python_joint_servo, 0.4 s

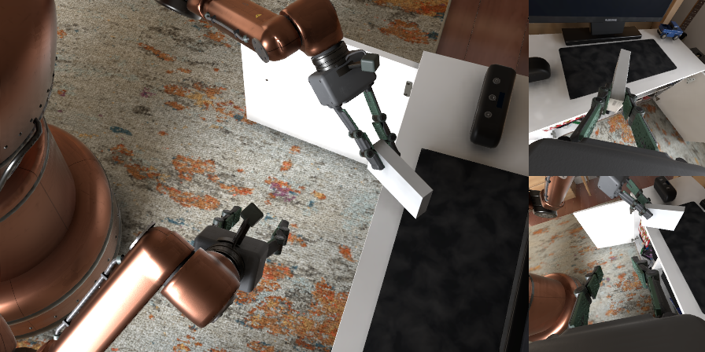R joints 58 37 -10 117 84 -95 -27, 669 -57 678, 0 71 -71, 100 0 0, 66. L joints 45 34 -12 113 38 -71 5, 817 175 595, 64 -42 -64, -55 -83 0, 24. Torso joints 67. Camera 881 -548 1829, -17 44 -88, 95 32 -3
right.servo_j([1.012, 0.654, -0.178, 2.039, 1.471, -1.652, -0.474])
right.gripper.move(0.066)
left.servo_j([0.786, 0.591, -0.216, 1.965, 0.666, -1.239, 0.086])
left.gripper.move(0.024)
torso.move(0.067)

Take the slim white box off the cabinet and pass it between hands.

left.servo_j([0.792, 0.699, -0.191, 1.973, 1.062, -1.235, -0.237])
left.gripper.move(0.020)
